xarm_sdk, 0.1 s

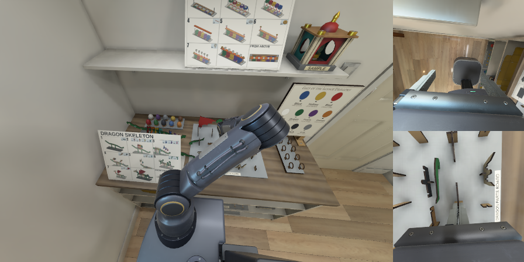R -177 -521 60, -18 1 -98, 1 100 1, 3. L 408 175 323, 0 0 -100, 0 -100 0, 110. Base. Head -86 49. Camera -25 -79 761, 5 -65 -76, -100 -7 0
right.set_servo_cartesian([-177.2, -520.8, 59.6, 179.7, -10.1, 179.5])
right.set_gripper_position(22)
left.set_servo_cartesian([408.1, 175.3, 323.4, -179.9, 0.0, 0.0])
left.set_gripper_position(850)
base.move(0.0, 0.0, 0.0)
head.move(-85.9, 49.5)

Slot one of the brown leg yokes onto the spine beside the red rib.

right.set_servo_cartesian([-169.3, -520.7, 94.0, 179.7, -10.1, 181.6])
right.set_gripper_position(0)
left.set_servo_cartesian([408.3, 175.6, 323.3, -179.9, 0.1, 0.0])
base.move(-0.1, 0.0, 0.0)
head.move(-85.8, 49.5)
